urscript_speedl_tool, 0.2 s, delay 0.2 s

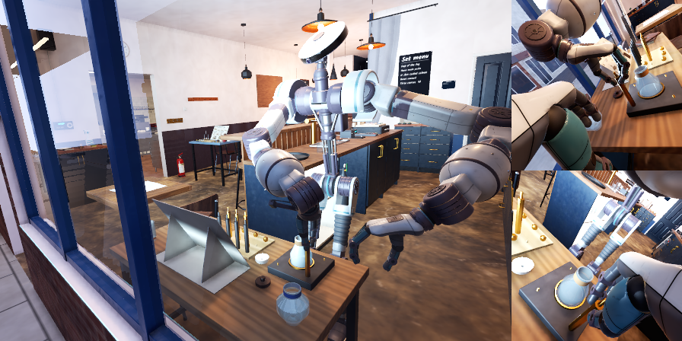R 152 458 848, 1 100 4, 39 -4 92, 6, tips 22 44 153, 34 72 154, 9 68 153. L 313 447 708, -26 96 6, 95 26 -19, 68, tips 21 -14 153, 34 -102 155, 9 -102 154. Base. Camera 1338, -1 22 98, 100 6 0

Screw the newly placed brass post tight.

speedl(in_tool([0.005, -0.003, -0.002, 0.02, -0.08, 2.16]), a=5) # right
rq_move(255) # right
set_thumb([0.003, 0.019, -0.005]) # right
set_index([0.000, -0.008, -0.001]) # right
set_middle([0.000, 0.000, 0.000]) # right
speedl(in_tool([0.000, 0.000, 0.000, 0.00, 0.00, 0.00]), a=5) # left
rq_move(109) # left
set_thumb([0.000, 0.000, 0.000]) # left
set_index([0.000, 0.000, 0.000]) # left
set_middle([0.000, 0.000, 0.000]) # left
set_base([0.000, 0.000, 0.00])
